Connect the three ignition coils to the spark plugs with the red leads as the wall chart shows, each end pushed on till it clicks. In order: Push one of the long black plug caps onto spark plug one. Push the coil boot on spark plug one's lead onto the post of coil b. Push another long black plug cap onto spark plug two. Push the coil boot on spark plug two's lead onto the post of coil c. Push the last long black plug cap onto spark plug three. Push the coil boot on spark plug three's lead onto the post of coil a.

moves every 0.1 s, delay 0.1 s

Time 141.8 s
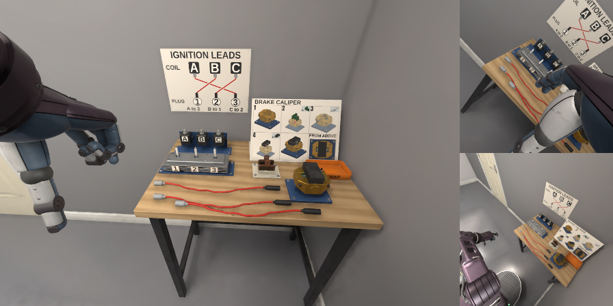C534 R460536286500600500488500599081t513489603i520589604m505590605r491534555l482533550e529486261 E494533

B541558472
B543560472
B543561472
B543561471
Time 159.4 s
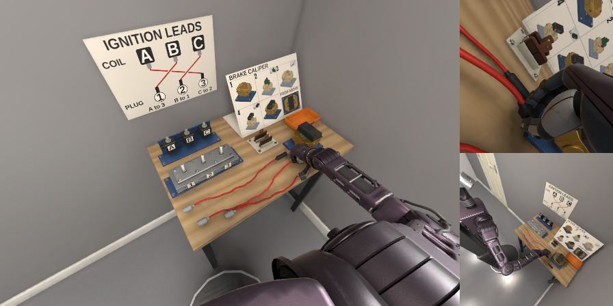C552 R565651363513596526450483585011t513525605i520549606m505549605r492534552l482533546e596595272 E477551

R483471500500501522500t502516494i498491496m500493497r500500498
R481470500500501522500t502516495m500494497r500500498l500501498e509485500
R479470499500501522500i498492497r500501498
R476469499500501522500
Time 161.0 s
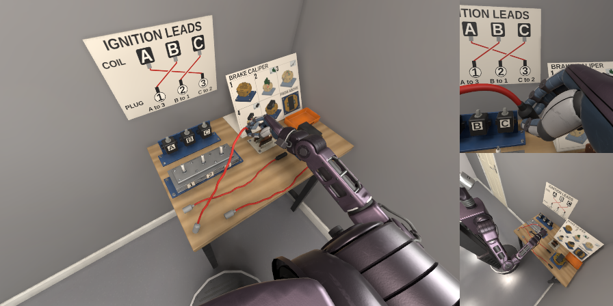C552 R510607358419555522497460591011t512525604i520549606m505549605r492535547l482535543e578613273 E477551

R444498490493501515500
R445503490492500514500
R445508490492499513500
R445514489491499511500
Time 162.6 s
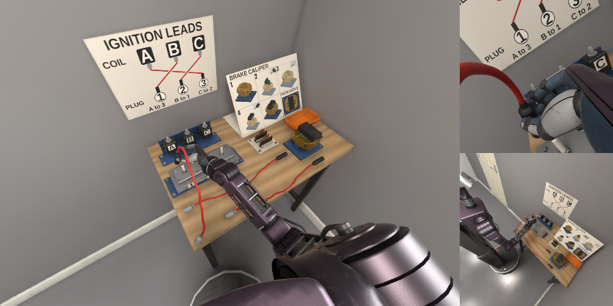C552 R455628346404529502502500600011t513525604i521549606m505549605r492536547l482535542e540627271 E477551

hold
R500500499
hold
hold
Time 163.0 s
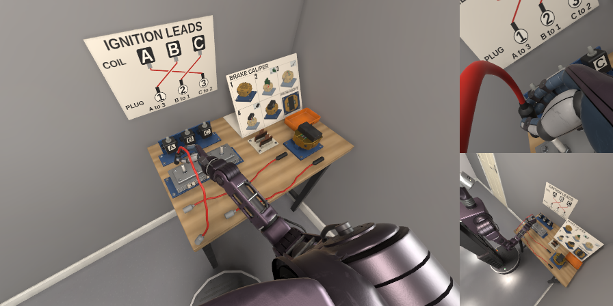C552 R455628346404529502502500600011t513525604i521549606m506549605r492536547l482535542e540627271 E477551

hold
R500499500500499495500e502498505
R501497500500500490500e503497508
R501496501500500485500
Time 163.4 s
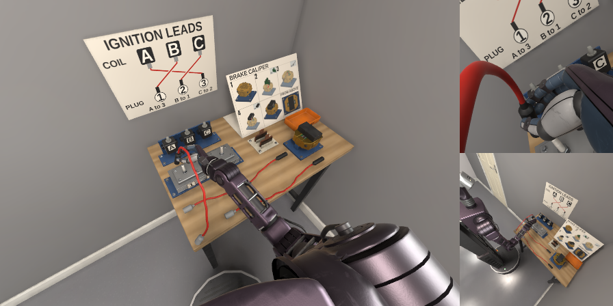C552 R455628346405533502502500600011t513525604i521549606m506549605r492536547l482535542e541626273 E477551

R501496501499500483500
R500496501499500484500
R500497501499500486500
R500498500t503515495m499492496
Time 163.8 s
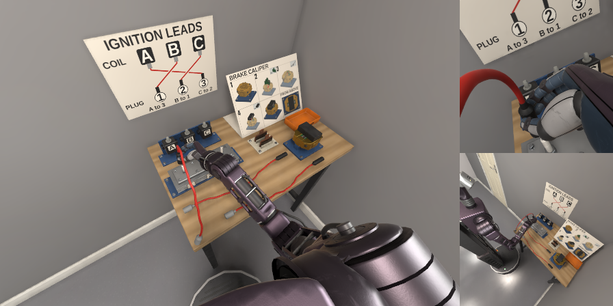C552 R456628347414551502502500600011t513525604i521549606m506549605r492536547l482535542e539625276 E477551

hold
R500500499500500499500
hold
R499500499
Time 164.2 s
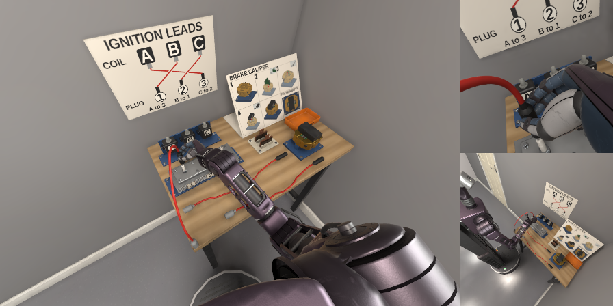C552 R457627347417556502502500600011t513525604i521549606m505548605r492536547l482535542e538625277 E477551

hold
hold
hold
R497503500501500501500
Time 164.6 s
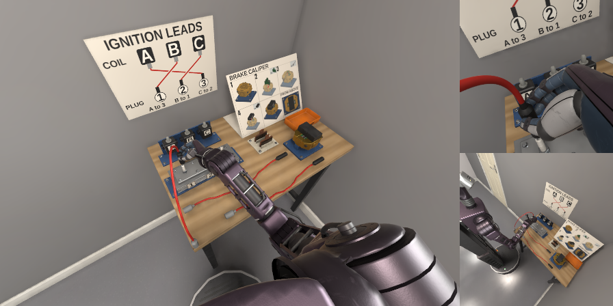C552 R457627347417556502502500600011t513525604i521549606m505548605r492536547l482535542e538625277 E477551

R495506500
R496509500501500501500
R498509500
R500510499
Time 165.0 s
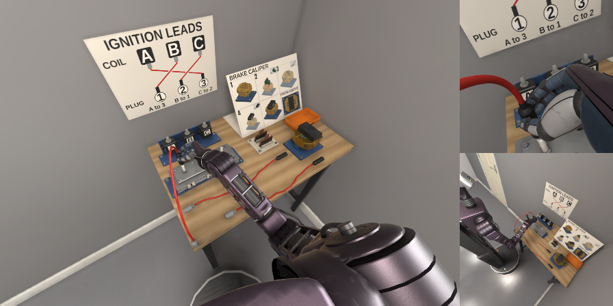C552 R456630347416555502502499600011t513525604i521549606m505548605r492536547l482535542e538625276 E477551

R501509499i498491497
R501506499
hold
R499500500
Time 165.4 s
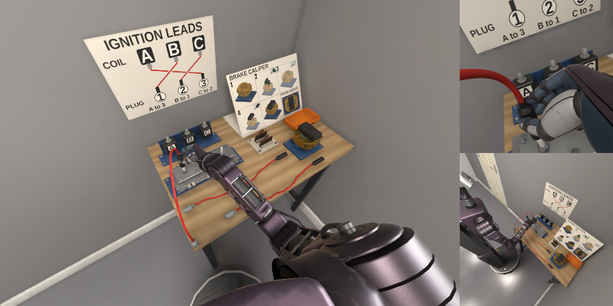C552 R456633347416555502502499600012t514525604i521550606m505548605r492536547l482535542e538625276 E477551

hold
hold
hold
hold
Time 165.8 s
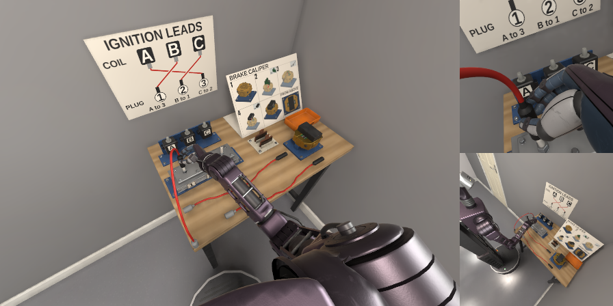C552 R456633347416555502502499600012t514524604i521550606m505548605r492536547l482535542e538625276 E477551

hold
R498499499t501516495
hold
hold
R499499500
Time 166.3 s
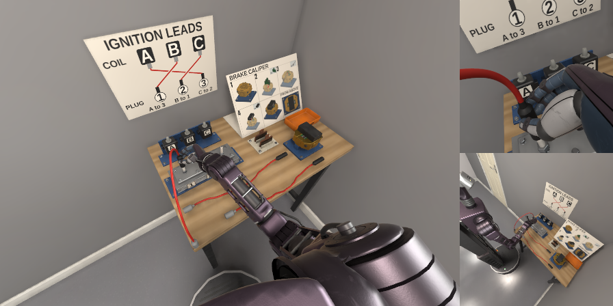C552 R456633347416555502502499600012t514524604i521550606m505548605r492536547l482535542e538625276 E477551

hold
hold
R500501499t501524492i497487495m499490495
R500504499t502526490i497486494m499489494
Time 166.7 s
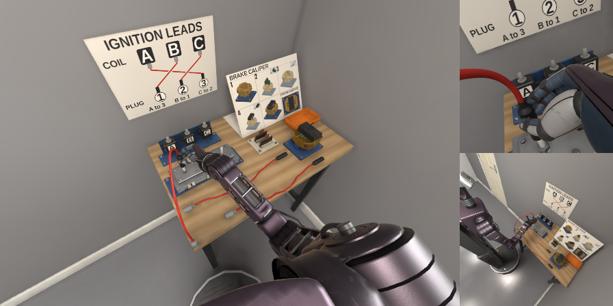C552 R456633347416555502502499600012t514524604i520550606m505548605r492536547l482535542e538625276 E477551

R500507499t502527489i497485494m499488494
R500510499
R500513499m500487493
R500515499t502528488i497484493
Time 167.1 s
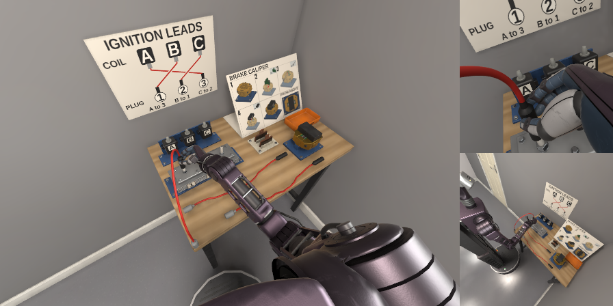C552 R456635347416554503502499600011t514525604i520550606m504548605r492536547l482535542e539626275 E477551

R499516499t502531486i496482492m500485491
R499517499t502534483i496481491m499483490
R499520499t502536482i497480491
R498522500t500535482
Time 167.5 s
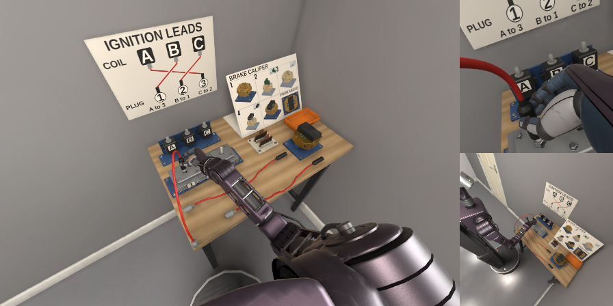C552 R456638348415553503502498600011t517526604i514550606m504548605r492536547l482535542e538626275 E477551

R498520500t500535482i501479491m501484491
R498515500
hold
hold
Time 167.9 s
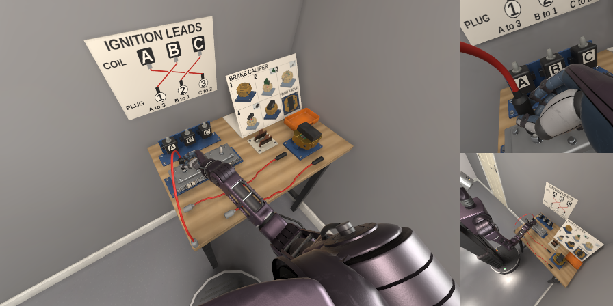C552 R456641348416554503502498600010t520525604i522549606m503546604r492536547l482535542e538626275 E477551

hold
R498503500t499532485i494482492m502487493
R499499500t499516495i497492497m501495497
R498495499499500501500t500499500i501500500m500500499
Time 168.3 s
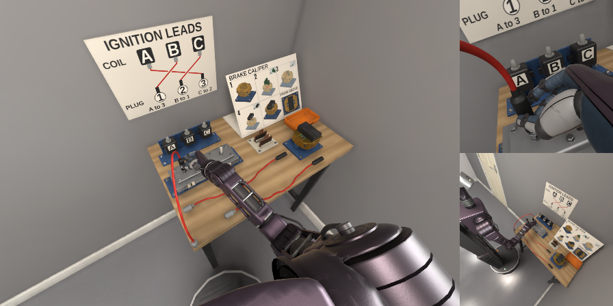C552 R456642347416554503502498600010t519525604i521550606m502546604r492536547l482535542e539626274 E477551

R496492498499500503500t500497500i502502500m500503500
R494489497499500504500t501496500i501504500m499505501
R494489497500500504500t499491499i501513499m500513501r500499501l500499501
Rt496492500i499511499m502514501r500498505l501498503
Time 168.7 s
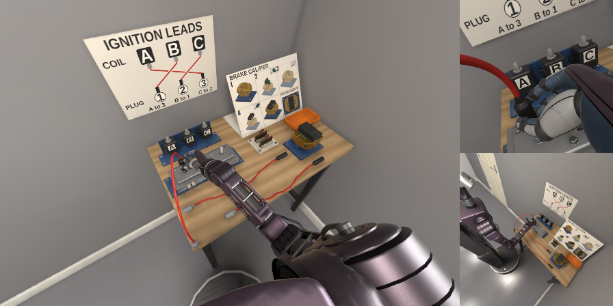C552 R455639346414551502502500600018t519521605i523553606m502551604r492536547l482535543e538626273 E477551

Rt495497500i498507499m503513500r500499504l500499503
R499499499t496501500i497501499m503504500r500499503l501498503
Ri498499500m502499500r500500502l500499504
Rt498501500
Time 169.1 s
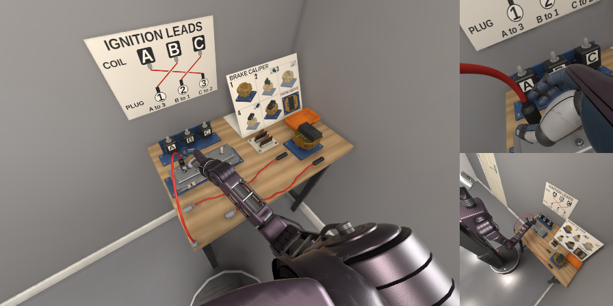C552 R455638346413550502502499600033t514517604i520562605m505563605r492534551l482533546e538626273 E477551

R500500499t499505500i500496500m500496500r500500504l500500503
R500500498i500495500m500496500
Ri500495500m500496500
R500500498t500504500i500496500m500496500
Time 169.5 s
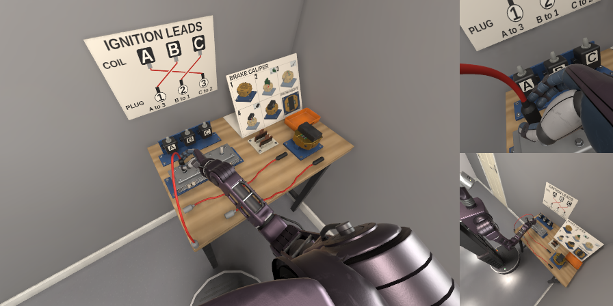C552 R455638346413550502502499600025t513521604i520558605m505559605r492534555l482533550e539626273 E477551

Rt500504500i500495500m500496500
Ri500495500m500496500
Rt500504500i500497500m500496500
Rt500504500i500501500m500501500
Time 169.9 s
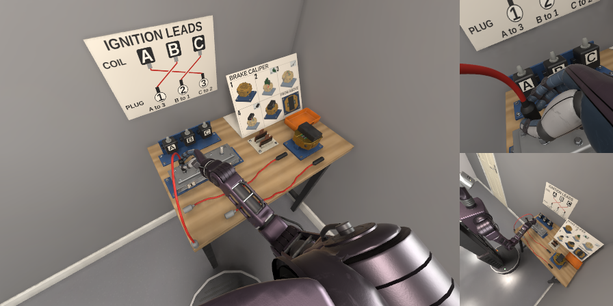C552 R455638346413550502502499600017t513525604i520553606m505555605r492534555l482533550e539626273 E477551

Rt499500500i500499500m501500500
Rt501512496i499492498m500494498r500500499l500500499
Rt503524489i498484494m499486494r500500497l501500498
Rt504533483i497480492m499482491
R498502500l501500498
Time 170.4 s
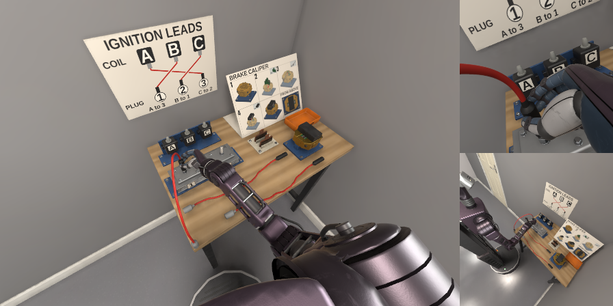C552 R455638346414550502502499600012t513528604i522552605m506552604r492534553l482533548e539626273 E477551

R498505501t504532483m498485493r500500498l501500498
R497508501r500500498
R498512500r500500498l500500498
R498516500
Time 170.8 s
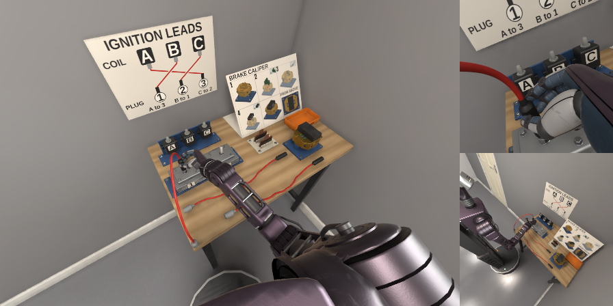C552 R455639347413549503502499600011t515528604i524552606m504552604r492534551l483533546e538626274 E477551

R498518500i493481491r499500498l500500498
R498514500
hold
Ri498480492m501485493r500501498l500501499
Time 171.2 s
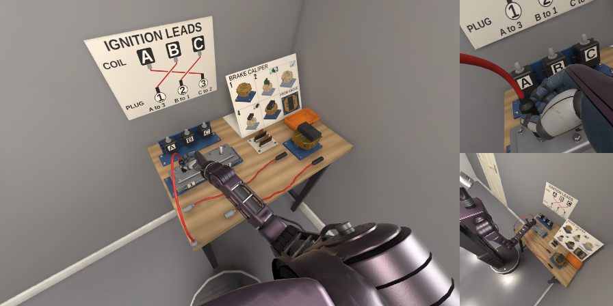C552 R455641347413549503502498600011t516529604i517553605m503552604r491534549l482533544e538626274 E477551

hold
hold
R499504500t500517494i500490497m501492497
R502499500t499500500i500499500m499500500r500499501l500499501
R507499500498500499500t499498500i499502500m499502500
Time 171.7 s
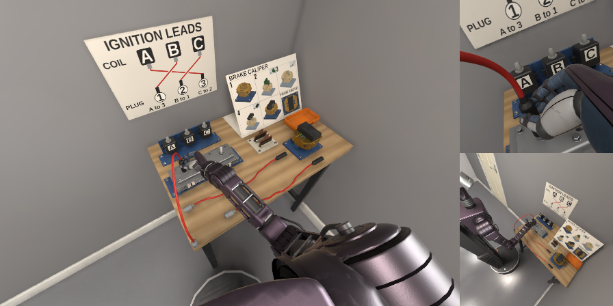C552 R455641347413550503502498600012t517528604i518554606m504552604r492535548l482534543e539626273 E477551

R513501497t500496500i499504500m499504500
R518497489500500498500t499489500i500510500m500511501r500500501l500500501
R519493479501500496500t498489500i501509499m501509500r500499502l500500502e519502483
R518492464501500494500t497492500i502506499m501507500r500501504l501500503e519504471
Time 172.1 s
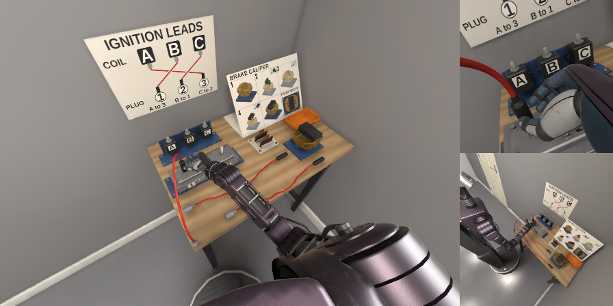C552 R461640344414551502502499600027t516521604i517560606m503559605r492534549l482533545e545627269 E477551

R517496451501500493500m502503500r500500504l501499502e519505459
R516501442501500492500i502500500m501501501r500500502l500501503e518503451
R515506439501499493500r500500502l500500503e519500447
R514510440500497493500r500500502
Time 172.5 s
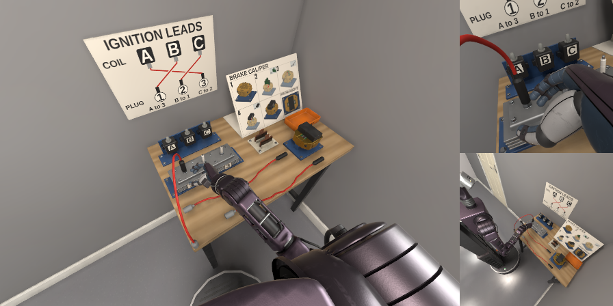C552 R469639325420559503502497600036t513515604i519564605m505563605r492534553l482533548e552628252 E477551

R514514440500496494500
R514518441500496494500
R513522443499496494500r500500501
R511526446498495493500
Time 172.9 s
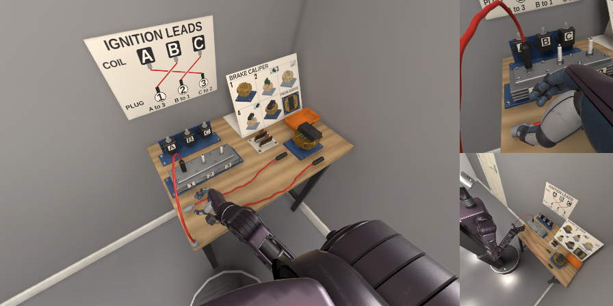C552 R475645303425566500498497600036t513515604i520564605m505563605r492534555l482532550e560624232 E477551

R508527452498493492500
R503526464498494494500
R498521477498496496500
R496513489499498498500
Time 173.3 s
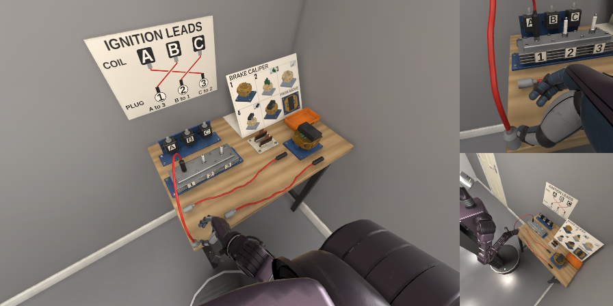C552 R478655286431572494491500600036t513515604i520564605m505563605r492534555l482532550e563619223 E477551

R497506496
hold
hold
hold
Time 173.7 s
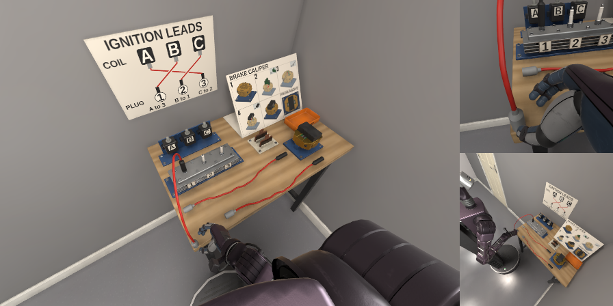C552 R478657284432573492489500599036t513515604i520564605m505563605r492534555l482532550e563619223 E477551

hold
hold
R498500501
R498501502
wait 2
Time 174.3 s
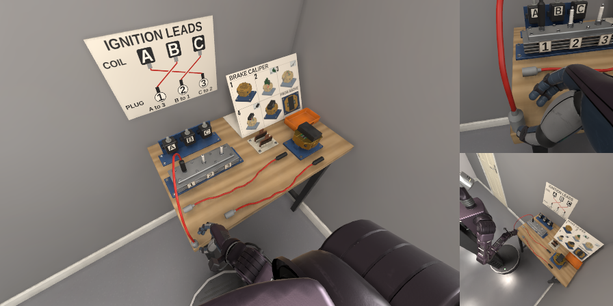C552 R478658284432573492489500599036t513515604i520564605m505563605r492534555l482532550e563619223 E477551

R499500500
hold
R499499501499498499500
R498499502498496498500
R498498504497492497500
R497498505496487496500
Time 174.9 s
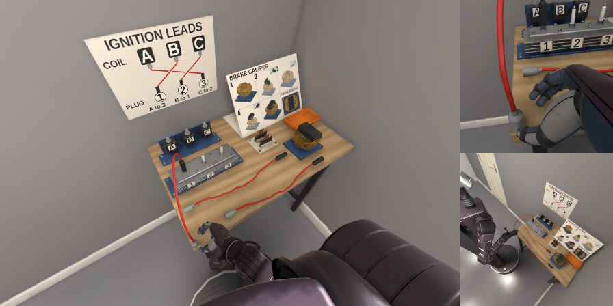C552 R478657285433574489486502599036t513515604i520564605m505563605r492534555l482532550e565620228 E477551

R497497506496484496500e521503555
R497496507496481495500e520500560
R497496507496480495500e516497561
R496495507496479496500
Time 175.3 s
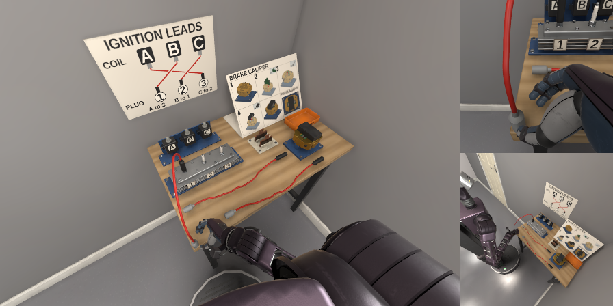C552 R477656286442576472465508593036t513515604i520564605m505563605r492534555l482532550e571621249 E477551

R495496507497479496500
R496496508498479497500
R495496507499479498500
R495496507500479500500
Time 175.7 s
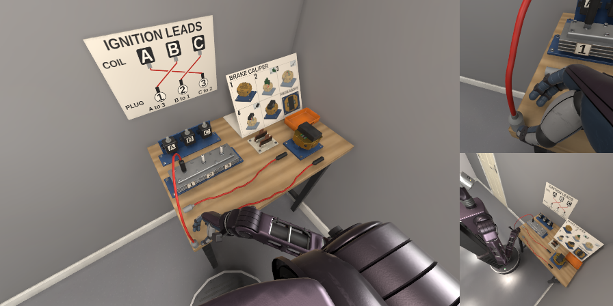C552 R476654288456578455442513580036t513515604i520564605m505563605r492534555l482532550e573617269 E477551

R495496506501479501500
R495497505502480502500
R495498504503480503500
R495499503504480505500
